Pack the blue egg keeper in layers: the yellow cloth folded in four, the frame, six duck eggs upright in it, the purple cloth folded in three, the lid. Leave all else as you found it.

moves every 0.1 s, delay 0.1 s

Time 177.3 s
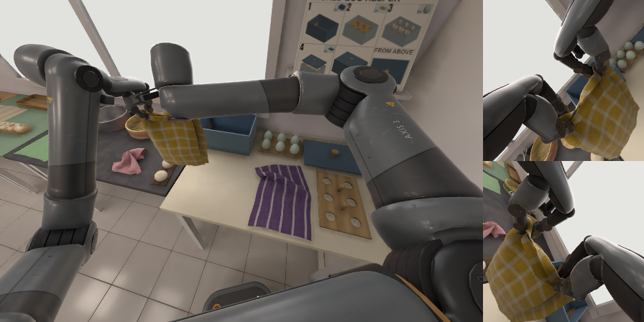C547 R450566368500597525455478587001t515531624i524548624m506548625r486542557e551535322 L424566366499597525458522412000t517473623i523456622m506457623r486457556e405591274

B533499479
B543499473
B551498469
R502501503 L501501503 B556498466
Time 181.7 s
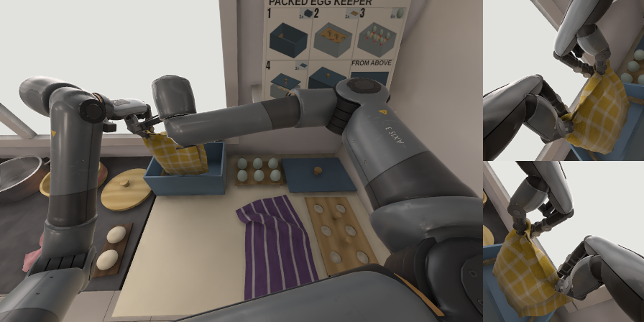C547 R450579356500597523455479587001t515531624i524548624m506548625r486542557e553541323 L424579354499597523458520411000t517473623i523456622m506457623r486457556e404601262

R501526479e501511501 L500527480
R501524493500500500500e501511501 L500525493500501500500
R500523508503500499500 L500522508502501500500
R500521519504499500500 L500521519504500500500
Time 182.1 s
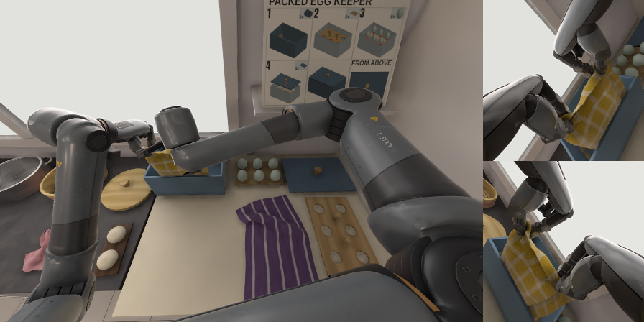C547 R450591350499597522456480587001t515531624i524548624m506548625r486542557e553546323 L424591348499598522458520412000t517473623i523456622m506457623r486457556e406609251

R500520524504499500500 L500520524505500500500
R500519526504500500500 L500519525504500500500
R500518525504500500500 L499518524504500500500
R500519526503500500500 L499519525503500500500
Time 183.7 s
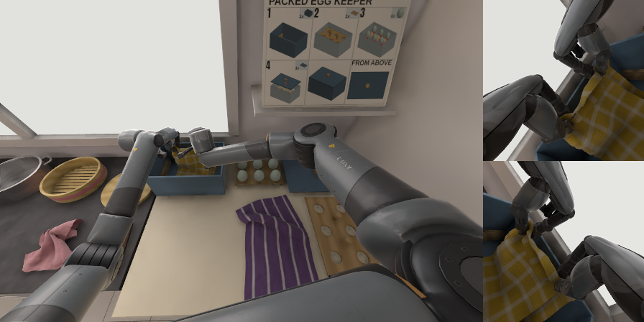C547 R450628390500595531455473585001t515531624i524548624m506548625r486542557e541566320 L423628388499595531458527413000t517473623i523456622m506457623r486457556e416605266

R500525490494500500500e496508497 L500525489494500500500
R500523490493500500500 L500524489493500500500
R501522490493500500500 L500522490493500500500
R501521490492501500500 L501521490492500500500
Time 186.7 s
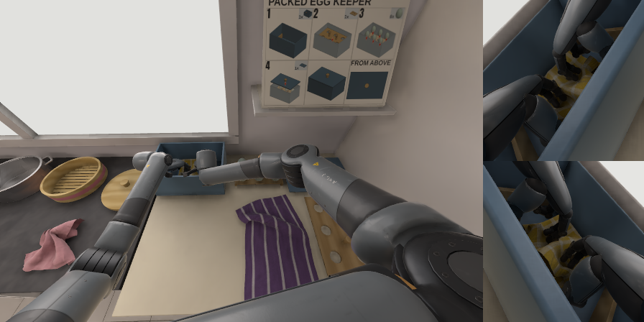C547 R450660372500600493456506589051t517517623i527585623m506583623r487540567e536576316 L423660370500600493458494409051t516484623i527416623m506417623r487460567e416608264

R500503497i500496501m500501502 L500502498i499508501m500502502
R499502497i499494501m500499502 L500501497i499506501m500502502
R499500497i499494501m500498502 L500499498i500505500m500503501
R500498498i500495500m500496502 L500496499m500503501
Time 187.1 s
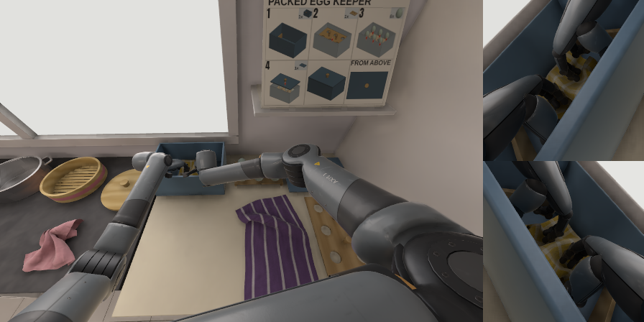C547 R450659371500600493456506589048t517517623i527581625m506583625r487540567e537576316 L423659369500600493458494409046t516484623i526424625m506419625r487460567e416608263

R500492499i500496500m500496501 L499487500i500500499m500503500
R500486499i500499500m500496500 L500476500i500498500m500503500
R500481500m500497499e504487505 L500463500i500497500m500502499e498497503
R500479500e504485506 L500455499
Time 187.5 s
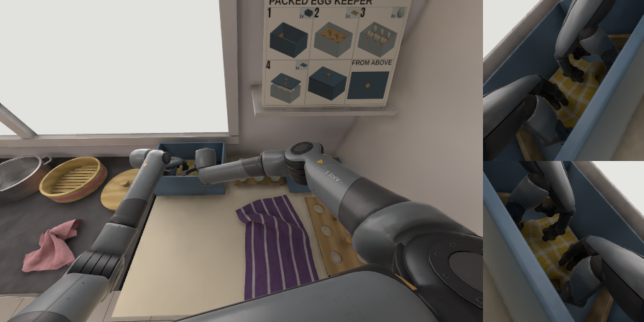C547 R450655370500600493455507589044t517517623i526577625m506578626r487540567e539573318 L424652368500600493458493409044t516484624i526425625m506422625r487460567e415607263

R500475500m500499499 L499450499
R500472500 L496451497
R500470500 L489456490500501500500
R500469501 L480465481500502500500
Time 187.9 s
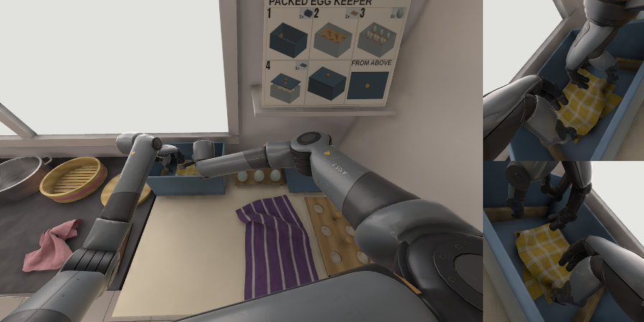C547 R450644370500600493455507589043t517517623i526577625m506577625r487540567e542567320 L422631367500600493458494409044t516484624i526423625m506423624r487460567e412605264

R500469501 L471479472501502500500
R499469501e505481504 L465490467502502500500
R500470502499500499500 L462497465
R500470503 L462499465501501499500
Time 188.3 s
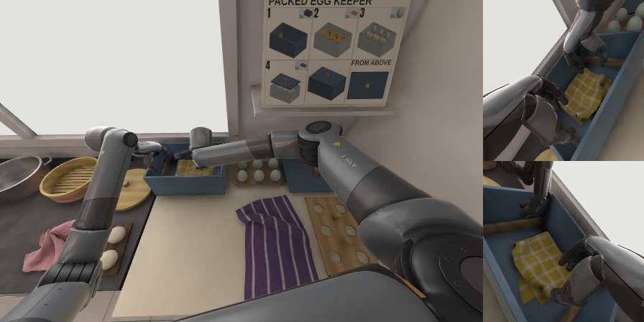C547 R450632371500600493455506589043t517517623i526577625m506577625r487540567e544561321 L411624357500600495456495410044t516484624i526423625m506423624r487460567e406606256

R500471504 L463500465502502499500
R500472505 L463499466502502500500
R500476505 L464499466501502500500
R500481504 L466500468501502500500
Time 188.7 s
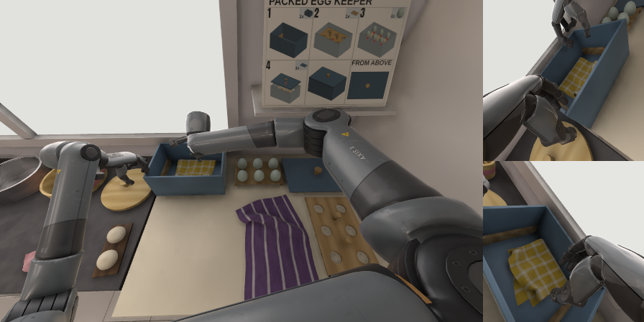C547 R450618373500600492455507589043t517517623i526577625m506577625r487540567e545554323 L393623341500600498454499411044t516484624i526423625m506423624r487460567e399608240

R500484503 L473500475501501500500
R500486503e501490500 L481499483
R501492502 L491500491500500500500
hold
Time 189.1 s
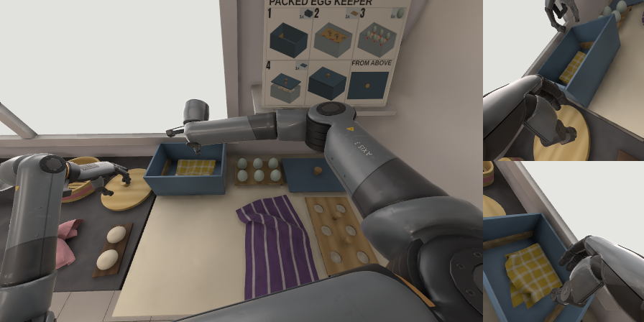C547 R450611374500600492455507589043t517517623i526577625m506577625r487540567e545550323 L383623331500600500452500412044t516484624i526423625m506423624r487460567e397608234

L500500500
hold
hold
hold
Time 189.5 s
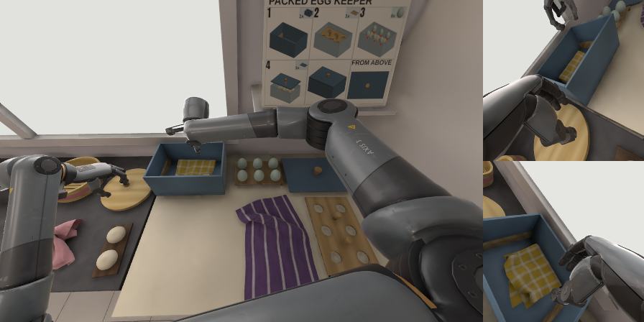C547 R450611374500600492455507589043t517517623i526577625m506577625r487540567e545550323 L383623331500600500452500412044t516484624i526423625m506423624r487460567e397607234

R499500500
R499500500
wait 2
B497500498
B486500493
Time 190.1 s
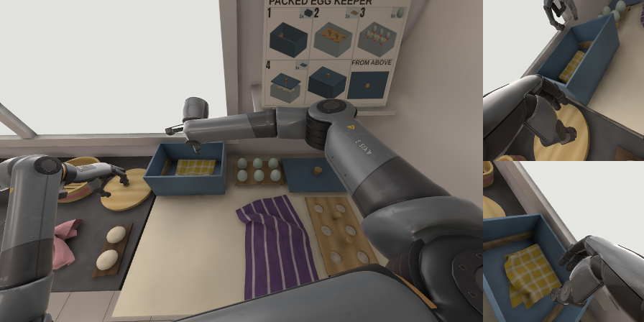C547 R450611374500600492455507589043t517517623i526577625m506577625r487540567e545550322 L383623331500600500452500412044t516484624i526423625m506423624r487460567e397607234

B472500484
B458501476
R503495494 L503496495 B448502469
B442502467
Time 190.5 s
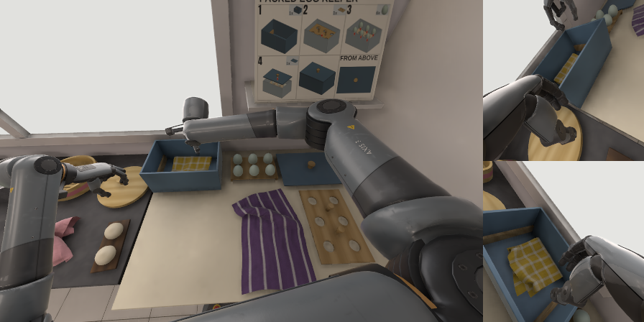C548 R450612374501600491455508589043t517517623i526577625m506577625r487540567e548550318 L383623330501600499452500412044t516484624i526423625m506423624r487460567e398607231

B441502468
R499501501 B443501471
B450501474
B461501479
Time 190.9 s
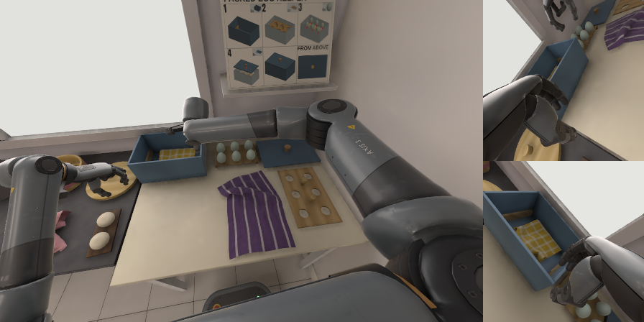C547 R450611374500600492455507589043t517517623i526577625m506577625r487540567e546550320 L383623331500600500452500412044t516484624i526423625m506423624r487460567e397608233

B475501485
R499502503 L499501503 B490500495
hold
hold
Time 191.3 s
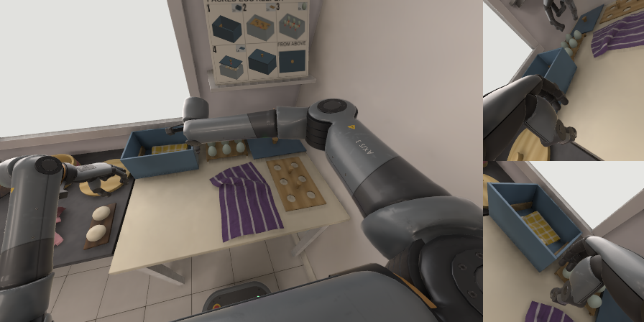C547 R449611375500600492455507589043t517517623i526577625m506577625r487540567e544550324 L382622331500600500452500412044t516484624i526423625m506423624r487460567e396608235

hold
hold
L502498497
hold
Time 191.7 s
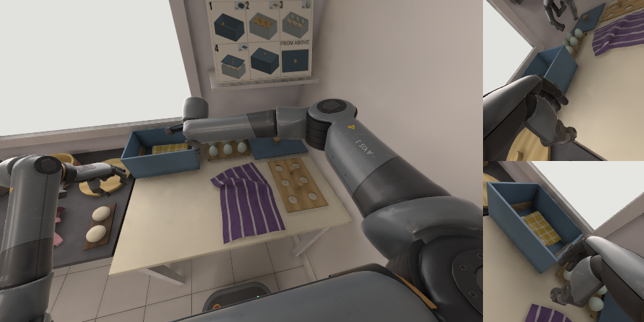C547 R450611374500600492455507589043t517517623i526577625m506577625r487540567e545550323 L382623331500600500452500412044t516484624i526423625m506423624r487460567e397607234

hold
hold
hold
R502488493t500497500i500503500m500503500
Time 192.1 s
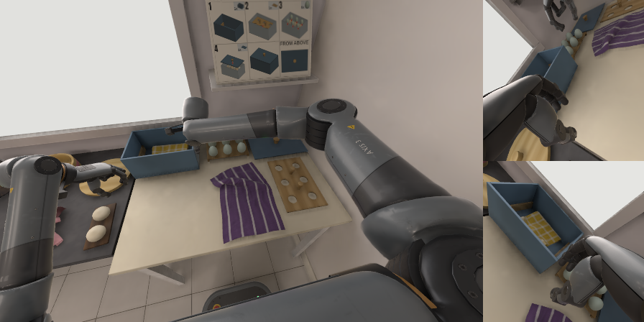C547 R450611374500600492455507589043t517517623i526577625m506577625r487540567e545550322 L383623331500600500452500412044t516484624i526423625m506423624r487460567e397607233

R504477486500501500500t500492500i501508500m500508500
R508467478501502500500t500486500i501513500m500513500
R514463472501503500500t500483500i502516500m500516500
R523463469500503499500m500512500e527479498
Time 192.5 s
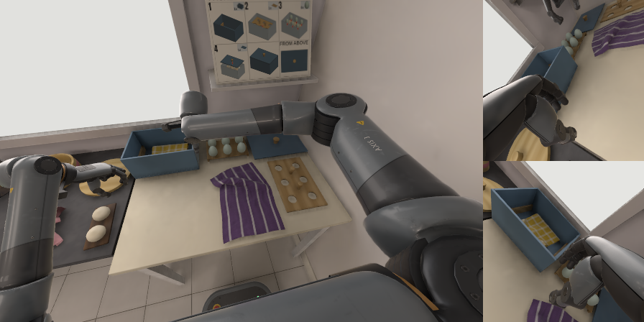C547 R452601367500600493457506590064t517507624i527587625m506587625r487540567e552544323 L383623331500600500452500412044t516484624i526423625m506423624r487460567e397607234

R531468468499503499500e534478495
R538477470499504499500
R543485471499504499500
R547491473498503499500
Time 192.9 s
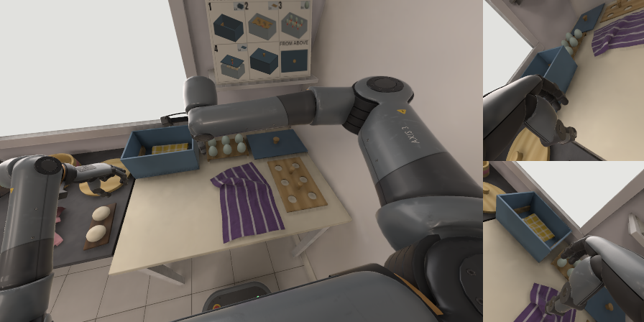C547 R465589354500600493462506592083t516497623i528596625m506596625r487540567e568537320 L383623331500600500452500412044t516484624i526423625m506423624r487460567e397607234

R550496474498503499500
R551500477498503498500
R552503480499503498500e546492473
R553508484499503499500
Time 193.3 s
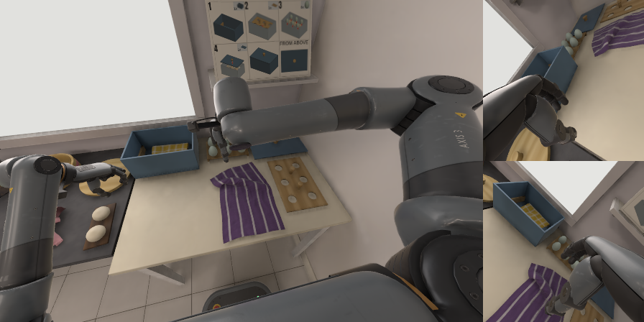C547 R486587343501600492466508594083t516497623i528596625m506597625r487540567e588535310 L382623331500600500452500412044t516484624i526423625m506423624r487460567e396607234

R550511488499503499500
R536510494
R520507498
R509506499e509520495
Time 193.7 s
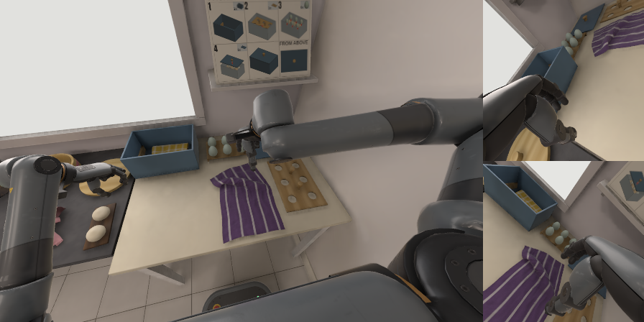C547 R504591339502600492469508595083t516497623i528596625m506597625r487540567e600534299 L382622331500600500452500412044t516484624i526423625m506423624r487460567e396607234

R509505500e509545497
R512506501500501500500e509552495
R514506501e506548492
R513505500500501500500e505545490
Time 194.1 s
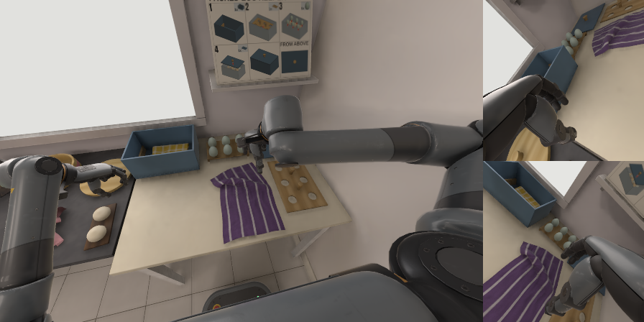C547 R508593339502600492469508595083t516497623i528596625m506597625r487540567e604549297 L383623331500600500452500412044t516484624i526423625m506423624r487460567e397607234

R511504501500501500500e503541489
R518510503500502500500e507534482
R532520507501503500500e517520469
R542528511501503500500
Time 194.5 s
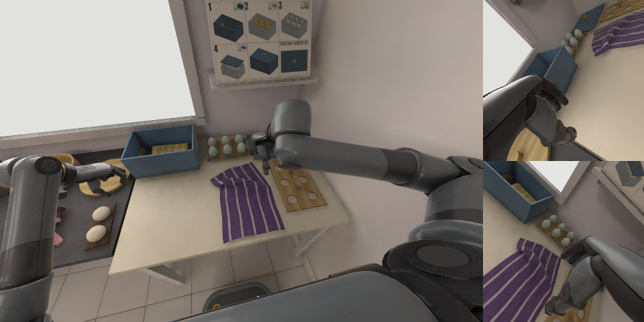C547 R515596340502600492471508595083t516497623i528596625m506597625r487540567e606566292 L383623331500600500452500412044t516484624i526423625m506423624r487460567e397607234

R543531515502502500500
R541533517502502500500
R541534518502502500500
R543533517502502501500
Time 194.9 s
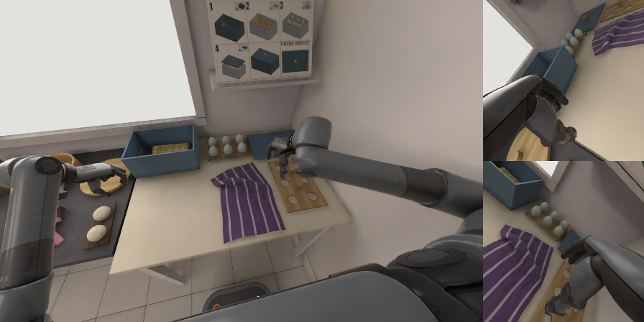C547 R535611347502600494474506596083t516497623i528596625m506597625r487540567e618564274 L383624330501600500452500412044t516484624i526423625m506423624r487460567e398607233

R546533517502503501500 L505496499
R548533516503503501500 L507495499
R508501498500500500500 L506496498 B500500500
L505496497
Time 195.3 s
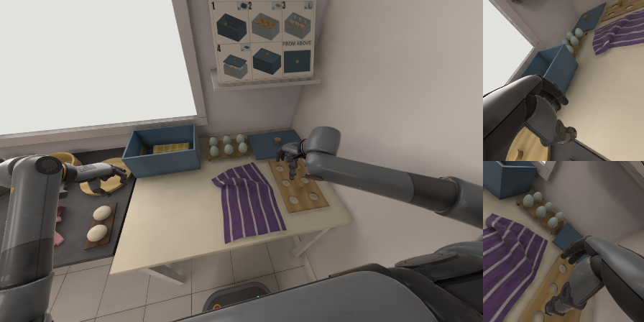C547 R542616350502600495475505597083t516497623i528596625m506597625r487540567e620563271 L384624331501600500452500412044t516484624i526423625m506423624r487460567e399607233

hold
hold
hold
R503500498
R500500497
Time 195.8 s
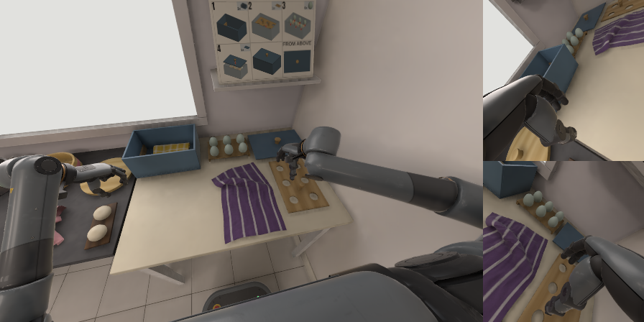C547 R542617350502600495475505597083t516497623i528596625m506597625r487540567e620563271 L383624330501600500452500412044t516484624i526423625m506423624r487460567e399607233

R497501497
R497502500
L504498501
R504502503 L504499503 B500500500
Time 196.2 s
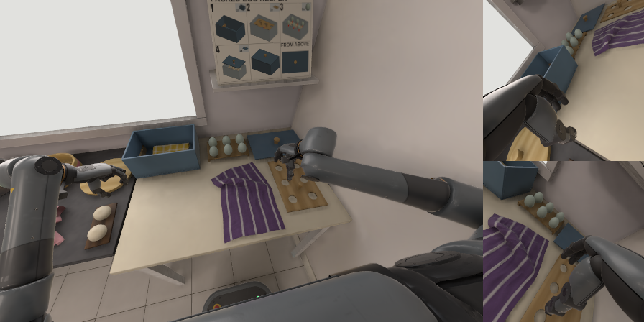C547 R539616350502600496475505597083t516497623i528596625m506597625r487540567e618566274 L383623331501600500452500412044t516484624i526423625m506423624r487460567e398608235

hold
R504502502
hold
L504498501
R503502502
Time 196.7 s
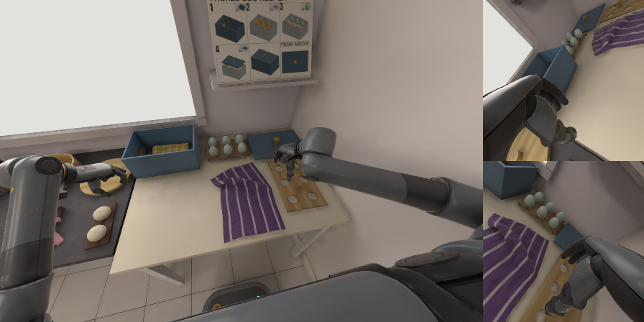C547 R539617350502600495475505597083t516497623i528596625m506597625r487540567e618566274 L383623331501600500452500412044t516484624i526423625m506423624r487460567e398608235

R500502501
R497501501
R495501500
hold
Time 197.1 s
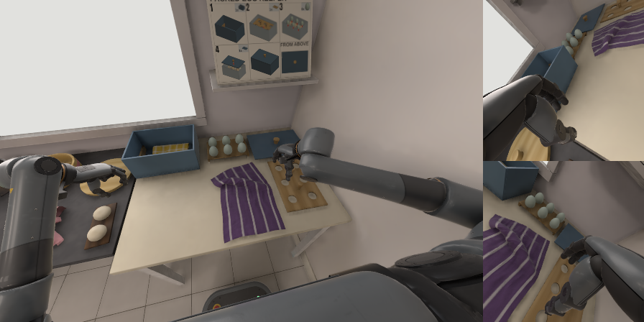C547 R537616350502600496475505597083t516497623i528596625m506597625r487540567e617567275 L383623331501600500452500412044t516484624i526423625m506423624r487460567e398608235

R499504505
R483511514
R503501502
hold
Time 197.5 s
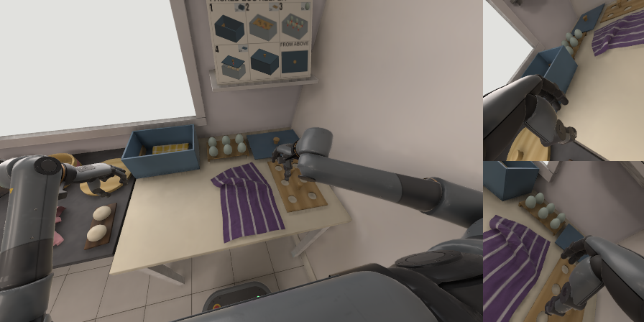C547 R537617350502600495475505597083t516497623i528596625m506597625r487540567e617567275 L383623331501600500452500412044t516484624i526423625m506423624r487460567e398608234

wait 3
R502502502
R498501501
R495501500
R494501500
R496501500
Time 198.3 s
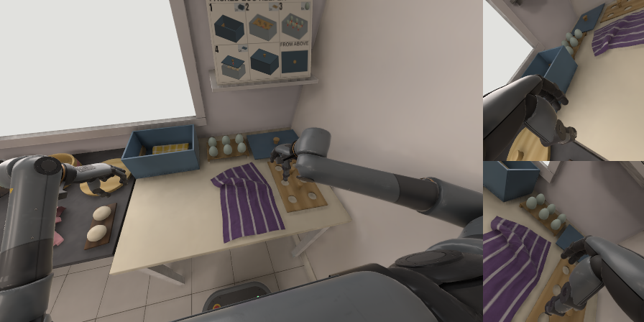C547 R535617349501600495475505597083t516497623i528596625m506597625r487540567e616569276 L383623331500600500452500412044t516484624i526423625m506423624r487460567e397608234

hold
R501500500
R501500500e496518495
Re491535492
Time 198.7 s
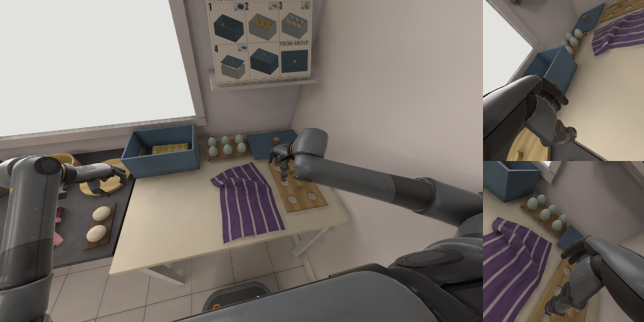C547 R533617349501600495475505597083t516497623i528596625m506597625r487540567e615570276 L382623331500600500452500412044t516484624i526423625m506423624r487460567e397607234

Re487541490
R500500500e483541490
Re480540490
R499500500e477539491
